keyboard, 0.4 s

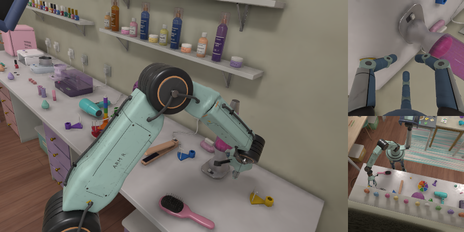R 325 561 710, 19 76 62, 24 -65 72, 45, tips 0 -31 146, 26 16 147, -26 16 147. Base. Camera 693, 6 46 89, 99 -12 0

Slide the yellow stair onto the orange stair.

B -1 -15 0.5
